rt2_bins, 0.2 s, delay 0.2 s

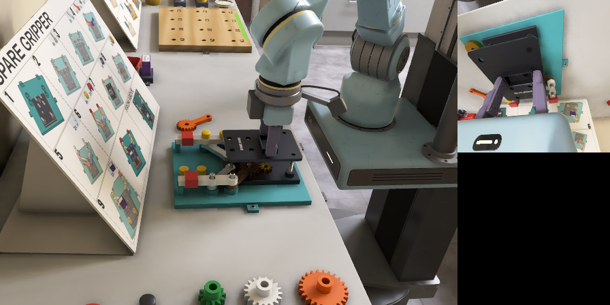R 409 405 927, 0 0 -100, -1 100 0, 46. Camera 583 1030 1337, -14 -82 -55, -99 12 7

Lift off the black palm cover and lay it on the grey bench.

0 128 148 130 128 128 128 121
